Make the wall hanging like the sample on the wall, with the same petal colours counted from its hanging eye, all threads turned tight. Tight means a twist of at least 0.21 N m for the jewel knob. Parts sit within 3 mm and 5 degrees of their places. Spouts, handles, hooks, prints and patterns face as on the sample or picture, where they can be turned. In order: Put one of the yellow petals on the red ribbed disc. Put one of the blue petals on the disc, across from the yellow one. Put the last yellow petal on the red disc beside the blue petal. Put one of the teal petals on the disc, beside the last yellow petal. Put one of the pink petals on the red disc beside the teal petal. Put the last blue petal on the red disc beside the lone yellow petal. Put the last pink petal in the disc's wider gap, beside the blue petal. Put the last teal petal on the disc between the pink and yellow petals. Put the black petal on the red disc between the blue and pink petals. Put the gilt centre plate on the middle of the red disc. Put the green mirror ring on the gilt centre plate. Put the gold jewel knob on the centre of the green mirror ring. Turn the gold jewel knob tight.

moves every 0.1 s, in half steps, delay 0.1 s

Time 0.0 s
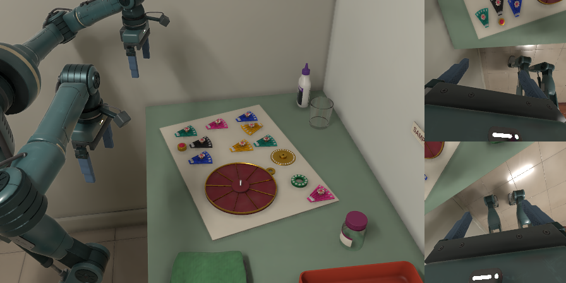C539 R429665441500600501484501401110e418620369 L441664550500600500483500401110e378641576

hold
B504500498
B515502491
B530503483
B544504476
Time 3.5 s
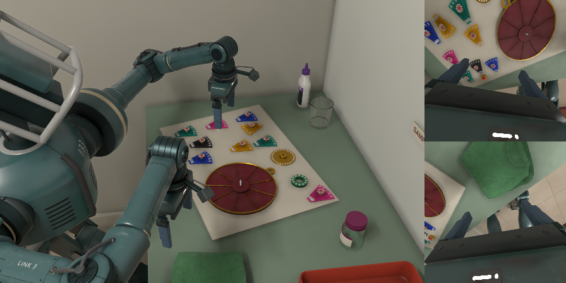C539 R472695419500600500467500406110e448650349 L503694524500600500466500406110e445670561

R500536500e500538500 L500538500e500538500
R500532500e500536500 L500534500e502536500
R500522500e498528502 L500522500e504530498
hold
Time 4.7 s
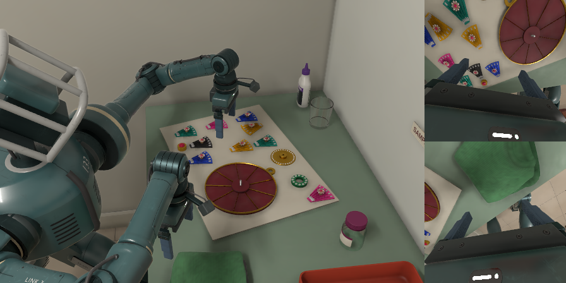C539 R472704419500600500467501406110e448659350 L505703526500600500466500406109e445680561

L548524576498500500460
L545532572498500500460
L532532552500500500460
L517526525502500500465
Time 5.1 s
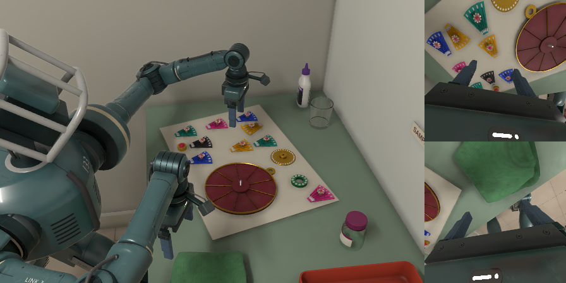C539 R472704419500600501467501406110e448660350 L514708542500600499466499406073e446680561

L506514508
L502506502
hold
L500500500
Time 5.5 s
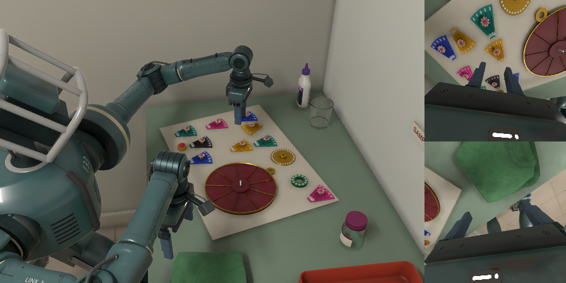C539 R472704419500600501467501406110e448660350 L516712545500600500466500406038e446680561

hold
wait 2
L500508498
L502522498
L504548496
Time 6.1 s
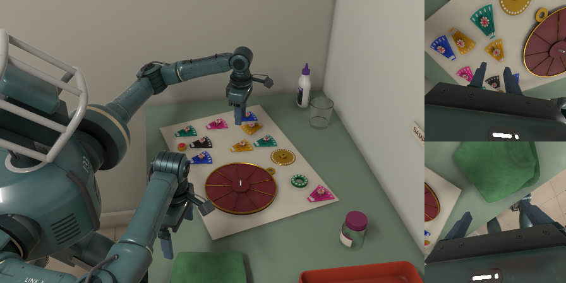C539 R472704419500600501467501406110e448660350 L516713545500600500466500406038e446680561

L506568494
L506570496
L506556496
L504532496
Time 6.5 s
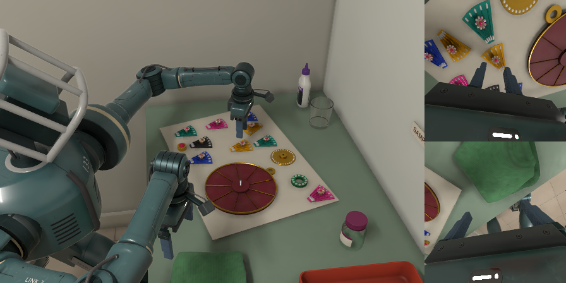C539 R472704419500600501467501406110e448660350 L518726544499600500466500406038e445682561

L502512498
hold
hold
hold
L500506500
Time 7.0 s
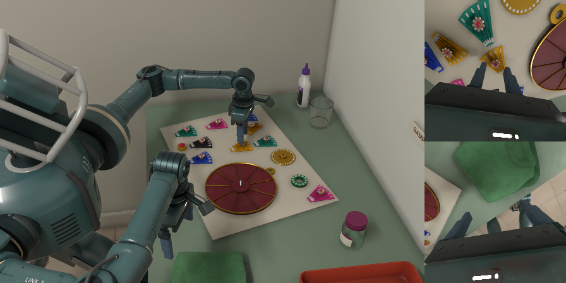C539 R472704419500600501467501406110e448660350 L518729544500600500466500406038e445682561

L500514500
L500526500
L500536498500500500497
L502532498
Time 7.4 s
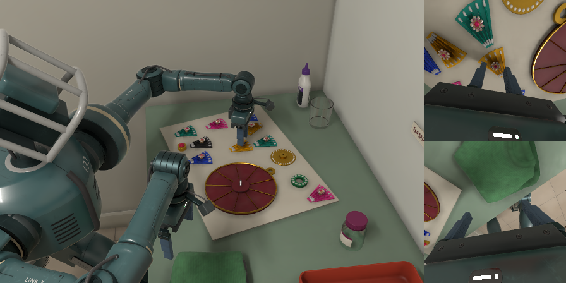C539 R472704419500600501467501406110e448660350 L518733544500600500466500406038e445682561

L500520500500500500497
L500506500500500500497
L500502500500500500497
L500500500500500500497
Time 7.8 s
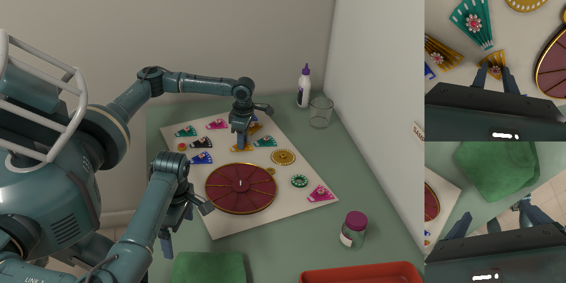C539 R472704419500600501467501406110e448660350 L518737544500600500466500406031e445683561

L500500500500500500497
L500500500500500500497
L500500500500500500497
L500500500500500500497
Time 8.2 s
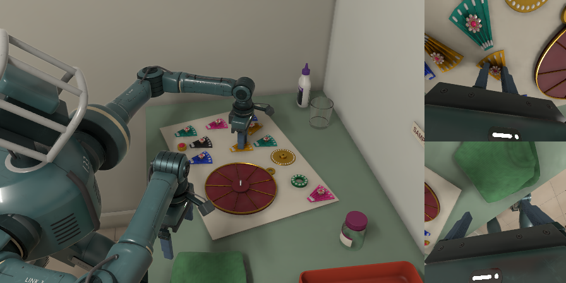C539 R472704419500600501467501406110e448660350 L518737544500600500466500406025e445683561

L500500500500500500497
L500500500500500500497
L500500500500500500497
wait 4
L500494500
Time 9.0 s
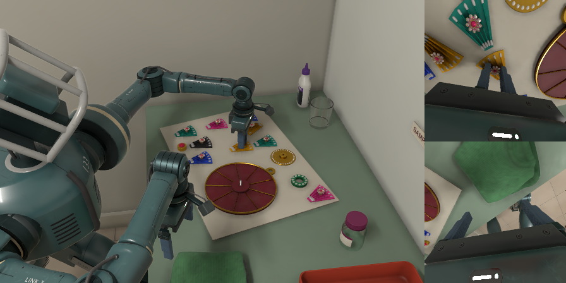C539 R472704419500600501467501406110e448660350 L518737544500600500466500406021e445683561

L500484500
L500468498500498498500
L498456494500492500500
L493460482500476500500
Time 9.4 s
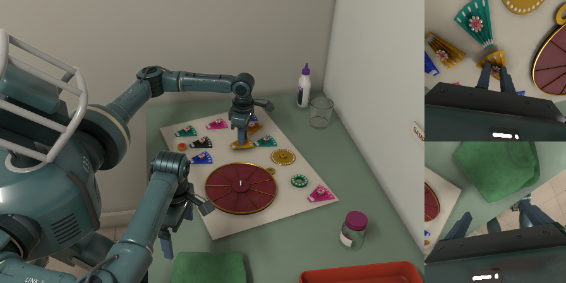C539 R472704419500600500467500406110e448660350 L518732543500600500467500405021e445683561

L489472469500458500500
L486484463500446500500
L484494457500440502500
L484500455500436502500
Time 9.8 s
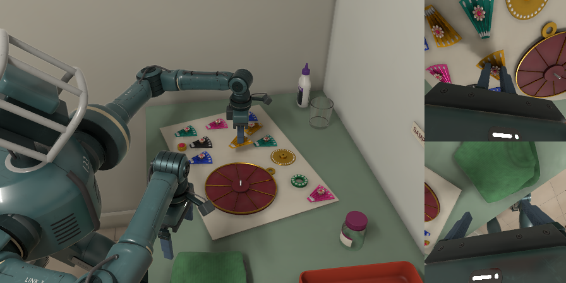C539 R472704419500600500467500406110e448660350 L516727536500600500500500400021e445683561

L484500455500436500500
L484500455500438500500
L484500455500436500500
L484500455500436500500
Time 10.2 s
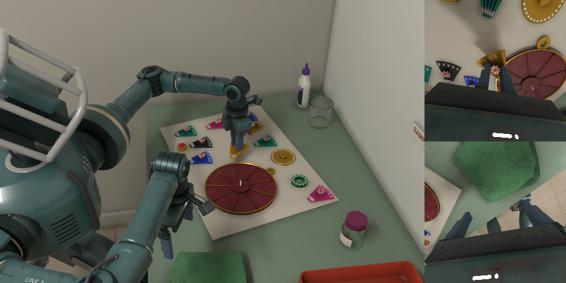C539 R472704419500600500467500406110e448660350 L512727526500600500546500411021e445682561

L484500455500438500500
L484500455500436500500
L484500457500438500500
L486502461498444500500
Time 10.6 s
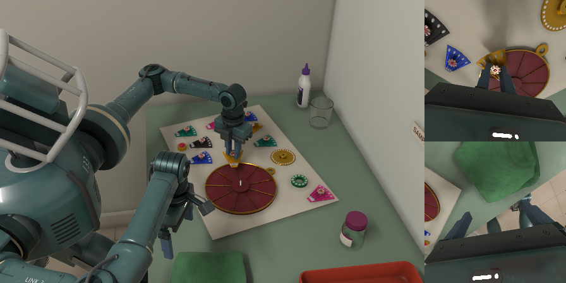C539 R472704419500600500467500406110e448660350 L508727516500600501582500443021e447680560

L488504467498454500500
L493510480500472500500
L498514492500488500500
L500514498
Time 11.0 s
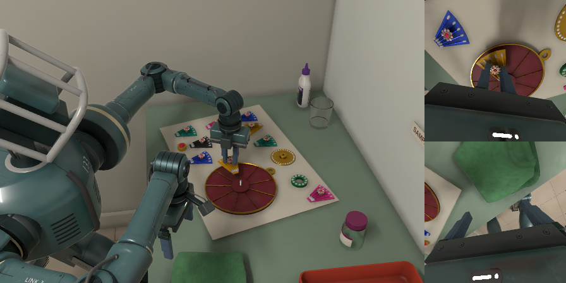C539 R472704419500600501467501406110e448660350 L506728510500600500595500468021e449678560

L500510500
hold
hold
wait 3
L500500500500498502500
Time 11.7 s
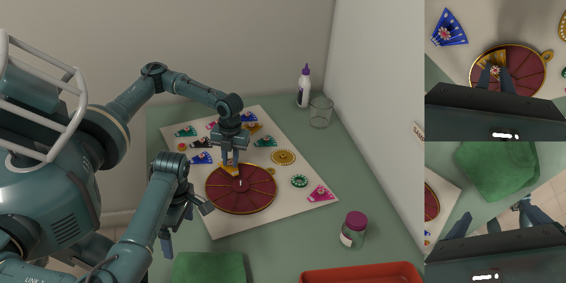C539 R472704419500600501467501406110e448660350 L506730510500600500595500468021e449678560

L500500500498498502500
L498500498494496502500
L496500498492494502500
L496500498490494502500
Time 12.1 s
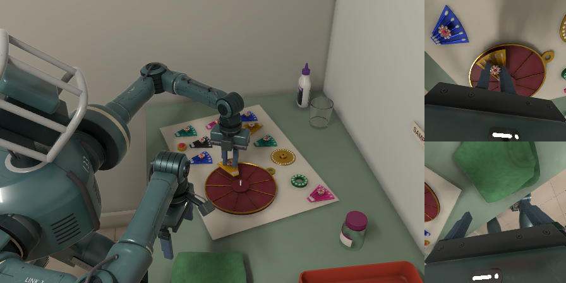C539 R472704419500600501467501406110e448660350 L506730510499600497596500471021e449678560

L498502498490494502500
L498508498494494502500
L500512500498496502500
L500516500
